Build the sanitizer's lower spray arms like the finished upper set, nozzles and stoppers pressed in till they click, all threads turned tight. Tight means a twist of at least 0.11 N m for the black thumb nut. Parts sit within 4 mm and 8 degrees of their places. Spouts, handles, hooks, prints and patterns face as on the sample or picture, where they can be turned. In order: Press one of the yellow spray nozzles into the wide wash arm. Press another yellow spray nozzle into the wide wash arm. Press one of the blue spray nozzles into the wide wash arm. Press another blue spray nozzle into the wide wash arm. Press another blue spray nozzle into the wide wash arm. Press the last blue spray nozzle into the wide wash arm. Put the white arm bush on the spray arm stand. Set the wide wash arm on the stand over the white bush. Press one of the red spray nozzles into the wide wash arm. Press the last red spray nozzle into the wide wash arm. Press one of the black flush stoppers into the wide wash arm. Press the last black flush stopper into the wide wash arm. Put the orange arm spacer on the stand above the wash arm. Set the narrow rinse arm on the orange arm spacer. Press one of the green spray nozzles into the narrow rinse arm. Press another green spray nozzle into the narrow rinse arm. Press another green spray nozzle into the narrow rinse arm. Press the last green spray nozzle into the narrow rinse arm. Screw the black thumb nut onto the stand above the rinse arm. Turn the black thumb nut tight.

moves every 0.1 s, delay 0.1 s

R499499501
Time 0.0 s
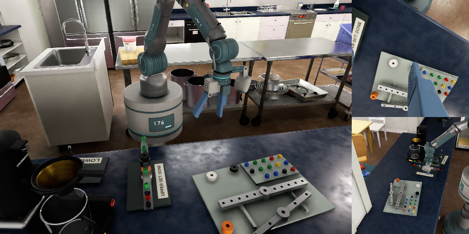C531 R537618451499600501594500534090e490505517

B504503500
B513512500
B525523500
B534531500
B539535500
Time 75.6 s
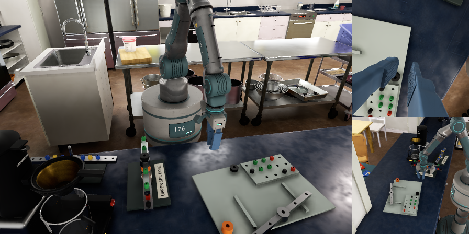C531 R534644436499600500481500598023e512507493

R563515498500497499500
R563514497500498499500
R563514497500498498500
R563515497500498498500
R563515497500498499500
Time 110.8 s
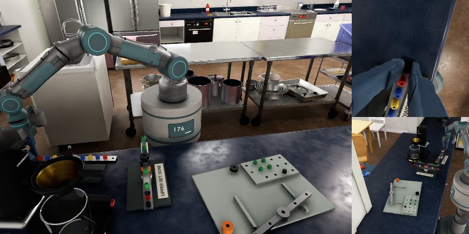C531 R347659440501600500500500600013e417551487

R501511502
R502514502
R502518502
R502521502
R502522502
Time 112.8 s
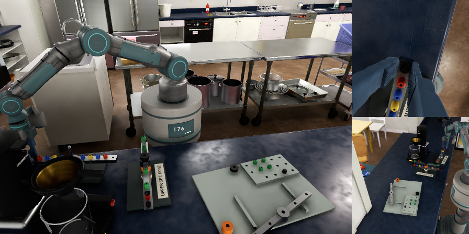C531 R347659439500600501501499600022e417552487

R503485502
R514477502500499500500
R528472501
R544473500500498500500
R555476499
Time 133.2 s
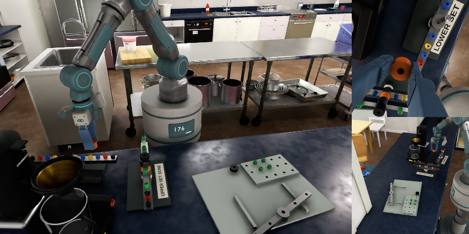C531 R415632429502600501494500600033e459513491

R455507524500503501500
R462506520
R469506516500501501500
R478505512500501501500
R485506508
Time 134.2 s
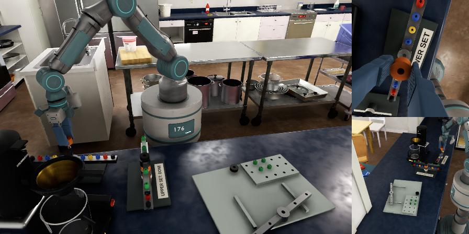C531 R388639442501600500498500600033e445519494

hold
R502504501
R502508501
R502509501500499501500
R501508501
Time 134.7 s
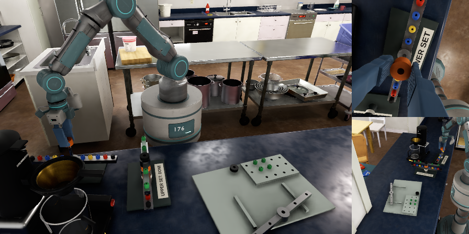C531 R388641442501600500499500600033e444519493

R502507502500500500500
R503506503
R501504501
R499503500
R499504500
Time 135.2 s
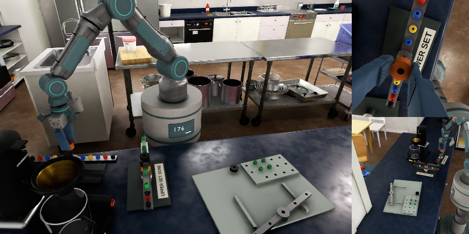C531 R389644442500600500499500600033e443521492

R500504501
R501500502
hold
hold
hold
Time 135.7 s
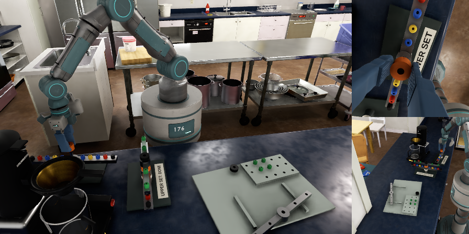C531 R388646442501600501499499600033e442522491

R501508501
R501518501
R501522501
R501520502
R501514502
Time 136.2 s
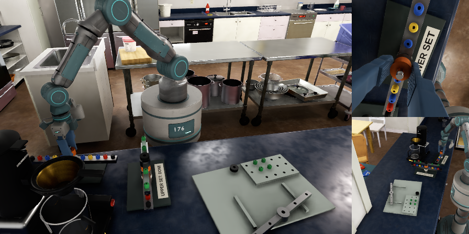C531 R388653441501600501499499600033e440525489

R501508501
R501503501
hold
hold
R501500502500500500513
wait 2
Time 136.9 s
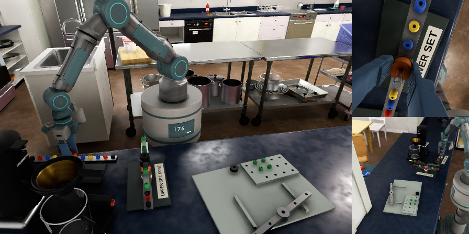C531 R388657441501600501499499600033e438527488

hold
R501495502
R501489503
R500479503
R500466502
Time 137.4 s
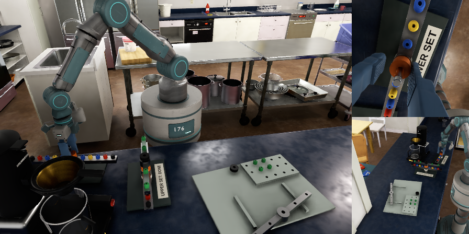C531 R389656442501600501499499600046e439526488

R510460499500499500503
R527462494500498500500
R543471488500497500500
R553482484500496500500
R559490483500495499500
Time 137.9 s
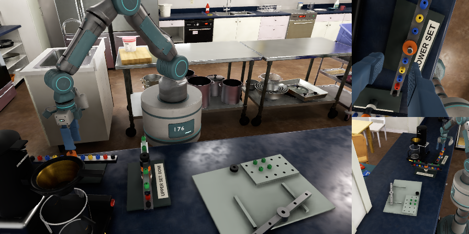C531 R399638439500600500496500600049e450516493

R560493482500495499500
R560492483500495499500
R561492483500495499500
R561492483500495499500
R561493482500495499500
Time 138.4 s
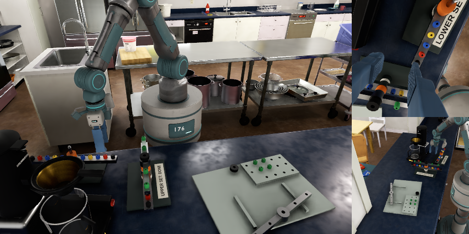C531 R430634429500600501487499599049e467509492

R561495482499495499500
R561498482499495499500
R561499483500495499500
R561499482500494499500
R561500482500494499500
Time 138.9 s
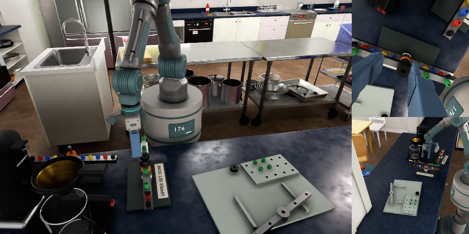C531 R462632419499600501478499597049e481508490

R561502482500495499500
R561506482499495499500
R560512482499495499500
R559517483500495499500
R559518483500495499500
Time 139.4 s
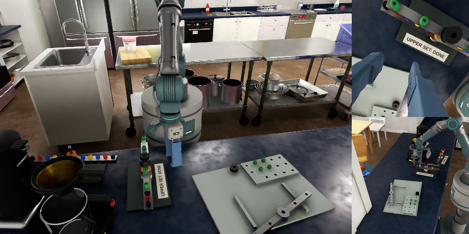C531 R494635409499600501468499595049e494511483

R559518483499495499500
R558518483499495499500
R558518482499496499500
R559518482499496499500
R559518482499495499500
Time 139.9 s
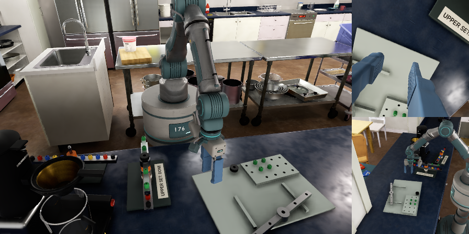C531 R525645400499600501460499592049e509522471

R558518483500495499500
R557518483500495499500
R557518482499495499500
R555517483499495499500
R551516485499496499500
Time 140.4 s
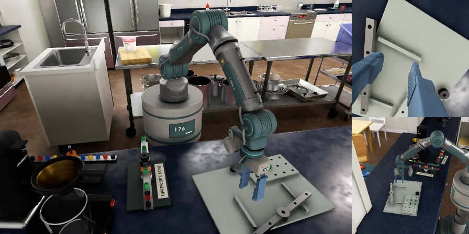C531 R556655390499600501452499588049e526538462

R544514487499496499500
R536512489499497499500
R527511491499498499500
R518510494
R510507497500499499500
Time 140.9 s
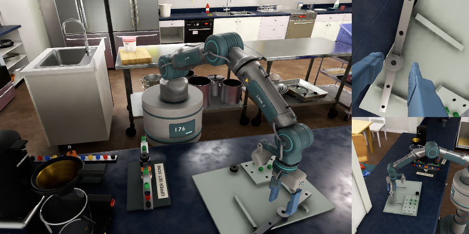C531 R579662383499600501446499584049e538555457

R504502499
hold
hold
hold
hold
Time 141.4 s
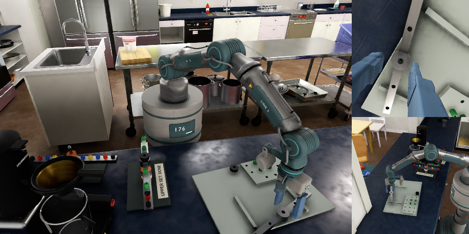C531 R582664382500600501446499584049e540559457

hold
R497498500
hold
hold
hold
R498504501501500498500
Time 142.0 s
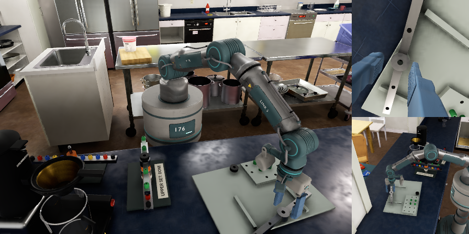C531 R581664382500600501446499584049e540559456

R497510501502500496500
R497514501502500497500
R499514502
R500514502
R500512501
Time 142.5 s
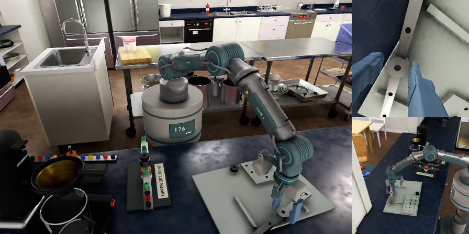C531 R581671382503600503446499584049e539562454

R501507500
R501502499500500499460
R500499500500500499460
R499499501500500500460
R499499501500500500460
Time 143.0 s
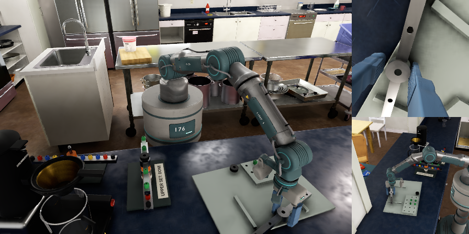C531 R582674381504600503446499584039e539565454

R499499501500500500490
R499499501500500500490
R499497501500500500490
R499489501499500501500
R497478501498500501500
R485467505498501502500
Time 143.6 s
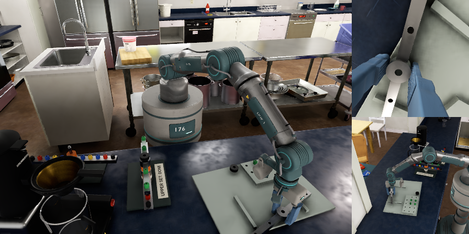C531 R582673381503600503446499584039e539564454

R469463510498502503500
R456463514499504502500
R447466516500504501500
R444468517501504501500
R444468518501505501500
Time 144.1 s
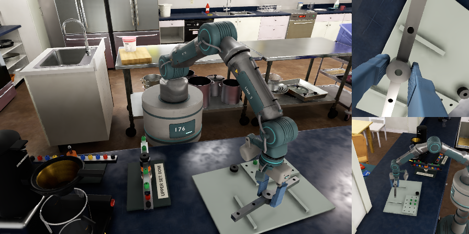C531 R565656386500600500450500586039e530542461

R444468519500505500500
R444468518500505500500
R444468518501505501500
R444469518501505501500
R443472518500504501500
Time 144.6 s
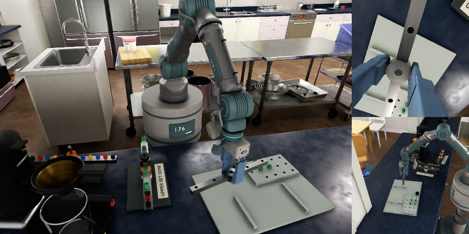C531 R535640396500600500458500591039e513522472

R442476519500505501500
R440486519501505500500
R438494520501505500500
R437499520500505501500
R438498520500505501500
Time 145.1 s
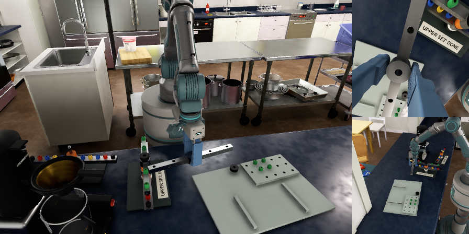C531 R504631406501600501466500594039e497511483

R438498520500505501500
R438498521500505501500
R438498521500505501500
R438498520500505501500
R438499520500506501500
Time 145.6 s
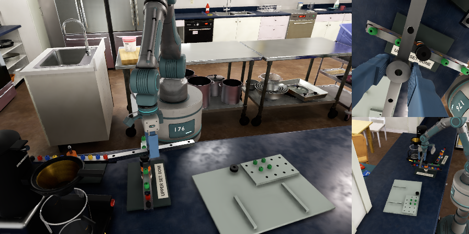C531 R471631416501600500474500597039e484508490

R438498520500506501500
R438498520500505501500
R438498520501505501500
R437498520501505501500
R437499520500505501500
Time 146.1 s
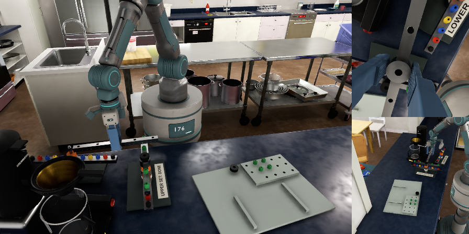C531 R438631427501600500484500599039e470508493

R438500521500505501500
R439502521500505501500
R443506519500505501500
R448509516500505501500
R457510514500504501500
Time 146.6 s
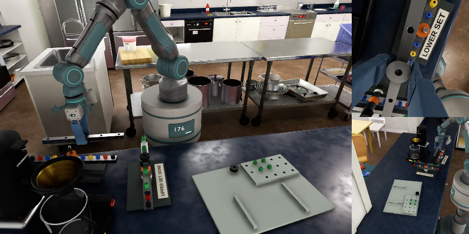C531 R406632437502600500493500600039e455513495

R465509512500503501500
R475508509
R484507506500501501500
R492504503
R498500502
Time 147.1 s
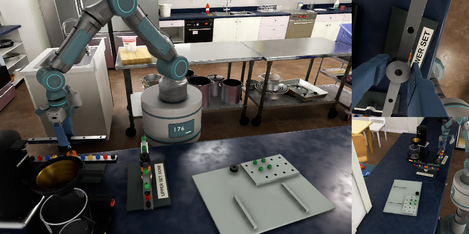C531 R389638442501600501498499600039e445518494

hold
hold
hold
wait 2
R502498502
hold
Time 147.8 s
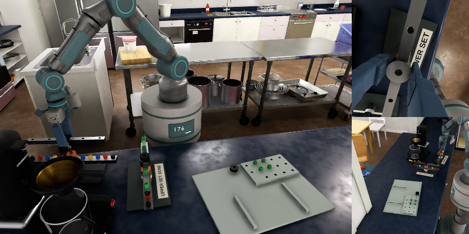C531 R388639442501600501498499600039e444519494

R502498501
R501498501499500500500
hold
R501501502
R501507502
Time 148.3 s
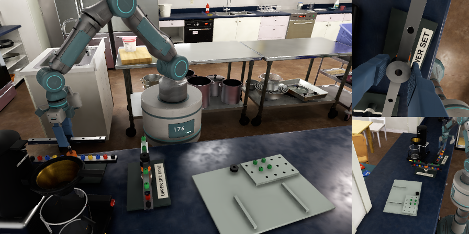C531 R388639442501600500498500600039e445519494

R501510502
R501508502
R502506502
R503506503
R502505502
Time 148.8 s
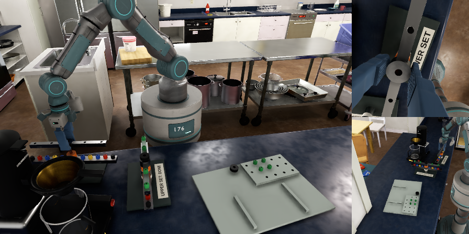C531 R389644442500600500499500600039e443520493

R499502500500500500500
R499502500
R500503501
R501500502
hold
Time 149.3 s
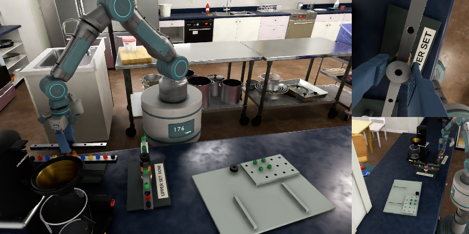C531 R388647442500600500499500600039e442522492

hold
R501498501
hold
R501502501
R501508502
R501511502
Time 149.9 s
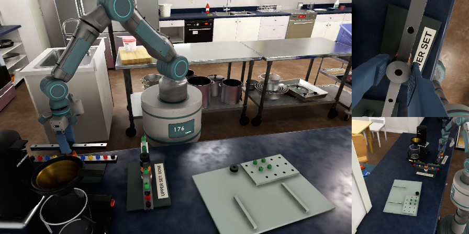C531 R388648442500600500499500600039e442522491

R501509501
R501505501
hold
hold
R501499502500500500511
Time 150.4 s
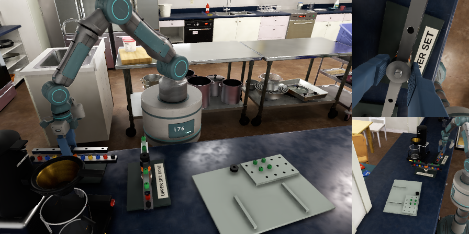C531 R388652442500600500499500600039e440524490

hold
hold
hold
R501497501
R501492502
R501485503
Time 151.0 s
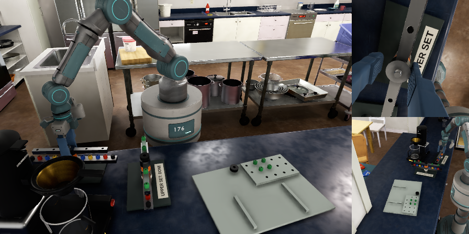C531 R389652442500600500499500600050e440524490

R505473504
R513463503500500500473
R534468501500499500500
R555480500500497500500
R565489501500497500500
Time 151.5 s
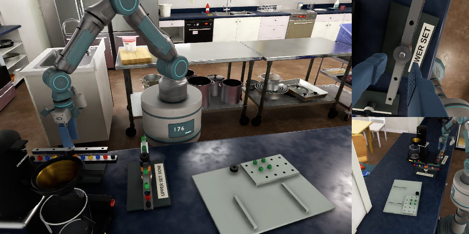C531 R395639443500600500498500600034e449515495

R566491502500497499500
R566491502500497499500
R566491501500497499500
R567492501500497499500
R567494501500497499500
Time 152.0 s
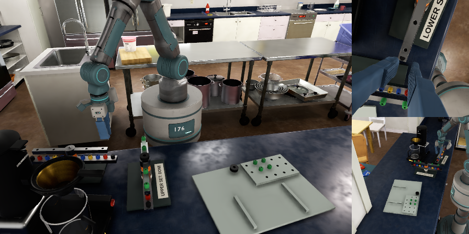C531 R430634443499600500492500600023e469505501

R567496501500498499500
R567498501500498499500
R567499501500497499500
R567500501500497499500
R567504501500497498500
